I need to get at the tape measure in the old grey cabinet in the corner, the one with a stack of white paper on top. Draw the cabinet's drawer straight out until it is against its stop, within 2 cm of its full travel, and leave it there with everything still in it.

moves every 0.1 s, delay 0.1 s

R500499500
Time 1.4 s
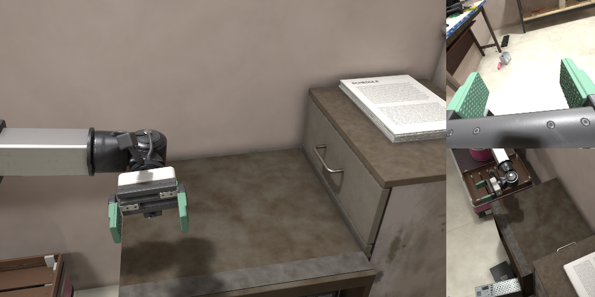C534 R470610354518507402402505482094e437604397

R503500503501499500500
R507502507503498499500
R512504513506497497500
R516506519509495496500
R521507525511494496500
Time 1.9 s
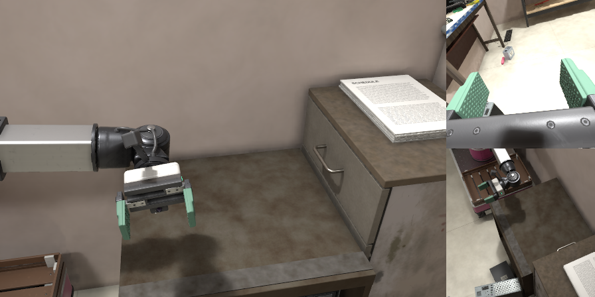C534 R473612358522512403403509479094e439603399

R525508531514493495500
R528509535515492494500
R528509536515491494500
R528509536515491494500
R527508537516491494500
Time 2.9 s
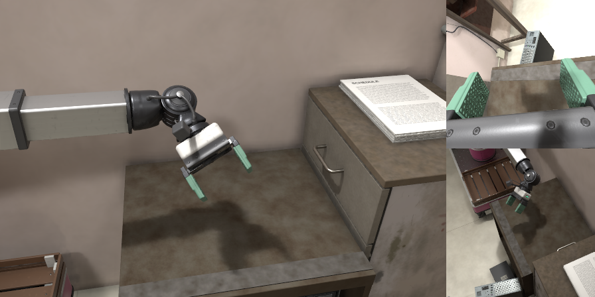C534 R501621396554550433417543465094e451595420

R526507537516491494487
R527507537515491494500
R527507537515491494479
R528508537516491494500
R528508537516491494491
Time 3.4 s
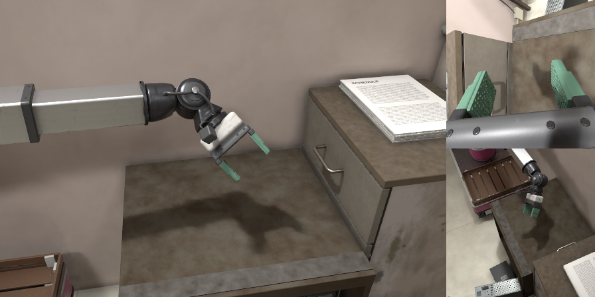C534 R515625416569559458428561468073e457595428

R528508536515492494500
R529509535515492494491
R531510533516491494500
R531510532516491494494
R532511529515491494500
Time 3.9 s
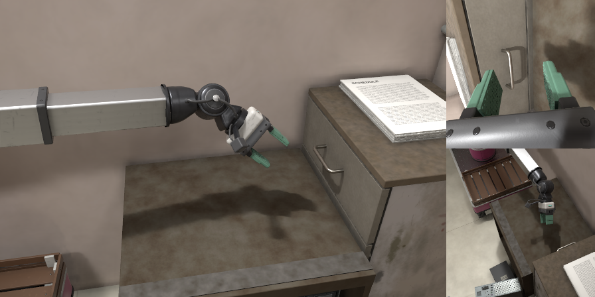C534 R530630435580559487440576478050e467599433

R534512527515491494500
R532513521514492494500
R528512516512493495500
R522510510508495497500
R517507506504497498500
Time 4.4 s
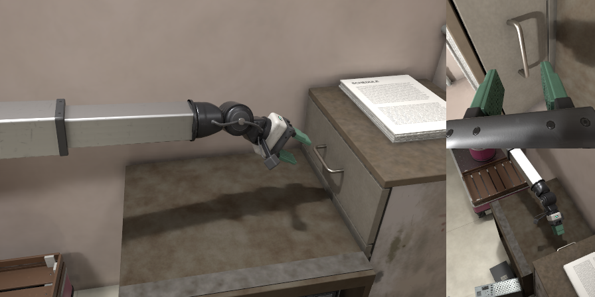C534 R546637447585551512450586490050e481608434

R510505502502499499500
hold
R500500500
hold
hold
hold
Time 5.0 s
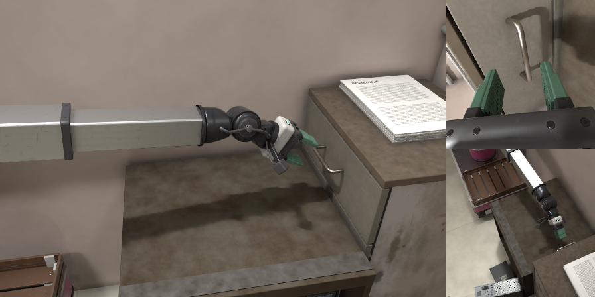C534 R550639449585550515451587492050e485611434

hold
R500498499
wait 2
R502501501500500500496
R507506503
R514512505500499500489
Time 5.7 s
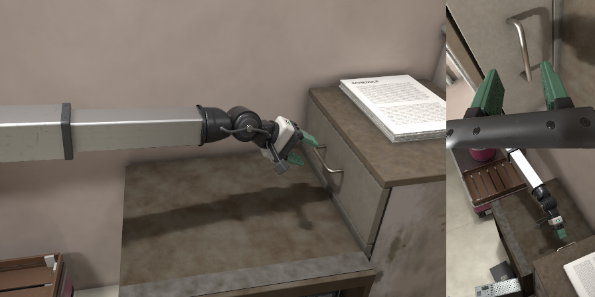C534 R550639449585550515451587492050e485611433

R520516507
R523517507500500500494
R522514506
R518511504500500500497
R513507503
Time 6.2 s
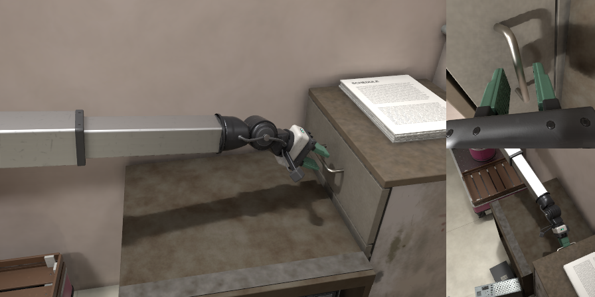C534 R561647452585550515451587491030e495619437

R508504501
R504502500
hold
R500499500500500500470
hold
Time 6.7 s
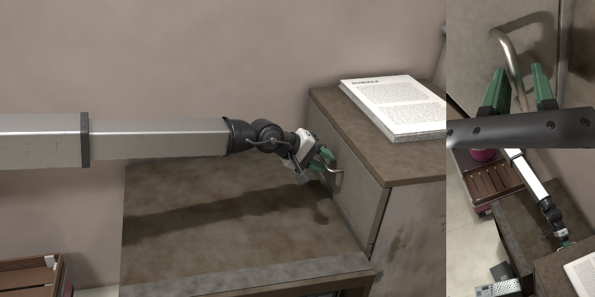C534 R564649453585550515451587491015e499621437

hold
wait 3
R497500500
R493500499
R486500498
R479499497
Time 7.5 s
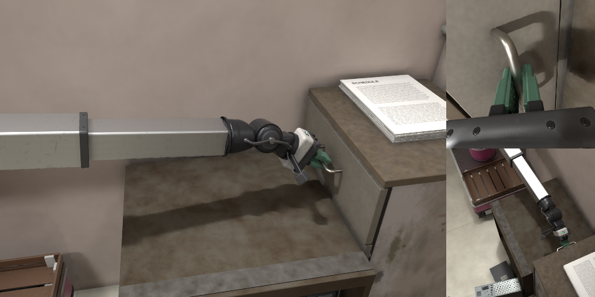C534 R562649453585550515451587490010e498621437

R473499496
R468499495
R462499494
R456499493
R452499493
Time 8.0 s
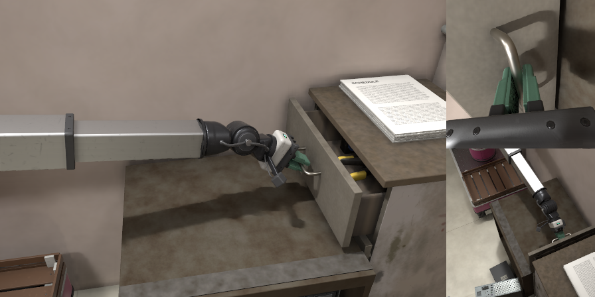C534 R547649450585550515451587490010e485621435

R451499493
R451499493
R452499493
R454499493
R459499494
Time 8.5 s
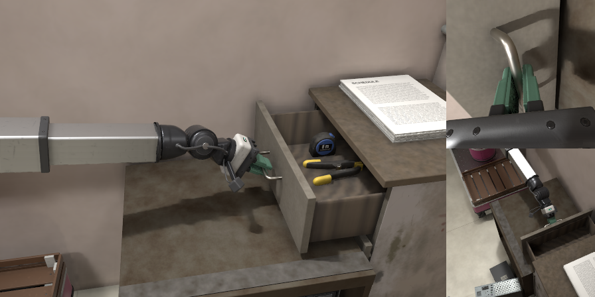C534 R523649445585550515451587490010e461620430

R465499495
R470499496
R476499497
R482499498
R489499500
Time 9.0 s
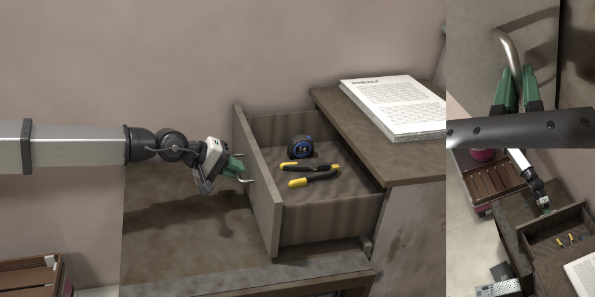C534 R508649443585550515451587490010e444620427

R494499501
hold
R498499501
hold
R497499501
R495499501
R493499500
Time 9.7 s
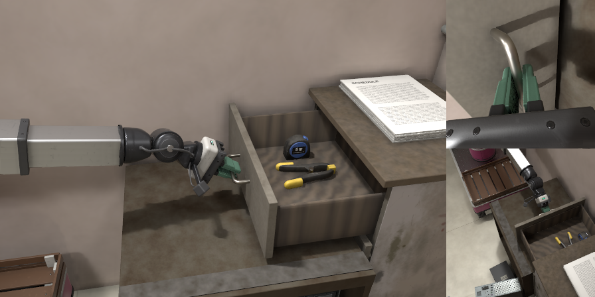C534 R505649442585550515451587490010e442620427

R492499500
R492499500
R493499500
R493499500
R492499500
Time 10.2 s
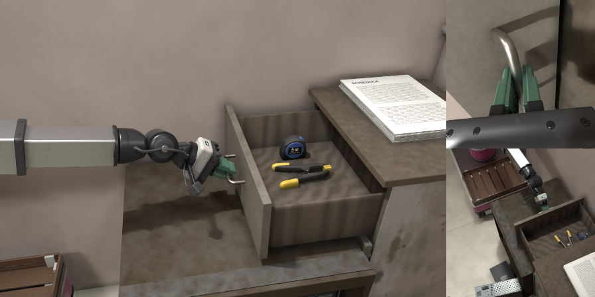C534 R502649442585550515451587490010e439620426

R492499500
R500499500500500500500
hold
hold
hold
hold
R500499500
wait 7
R500499500500500500524
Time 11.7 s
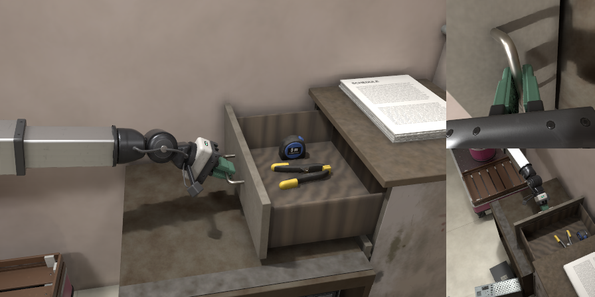C534 R502649442585550515451587490010e438620426

hold
hold
hold
R499499499
R494496498
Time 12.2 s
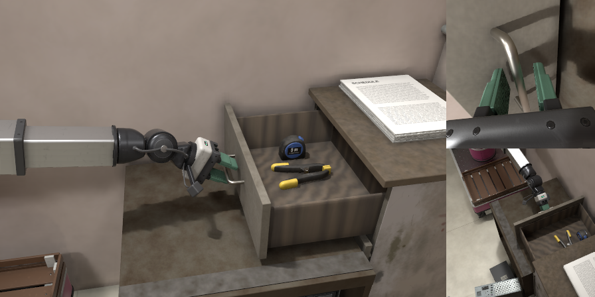C534 R502649442585550515451587490034e438620426

R487491498500500500519
R477486497
R470482495500500500540
R465479493500500500540
R464479493500500500511
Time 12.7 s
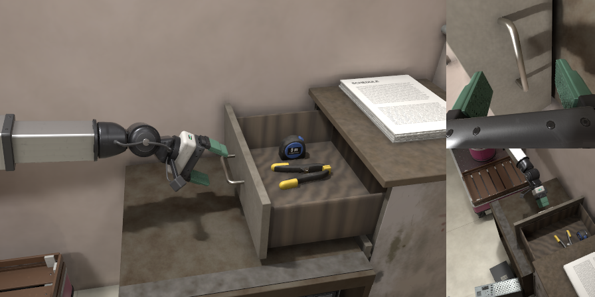C534 R491643440586550515451587490093e429615424

R468481494
R474484496
R482488497
R489492498
R495496499
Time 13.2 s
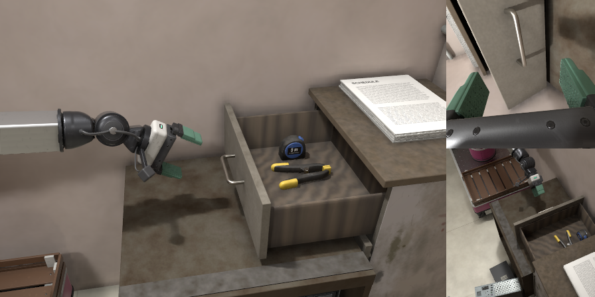C534 R477635437586550515451587490094e414607421

hold
hold
hold
hold
hold
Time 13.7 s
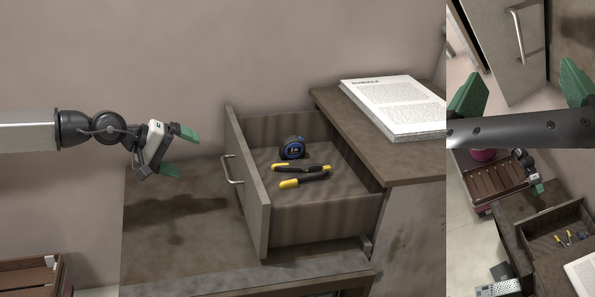C534 R477634437586550515451587490094e412606421

hold
hold
hold
hold
hold
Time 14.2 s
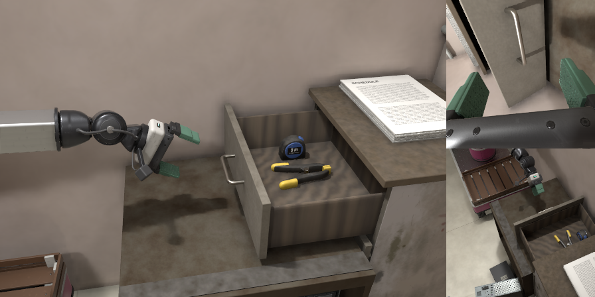C534 R477634437586550515451587490094e412606421

done
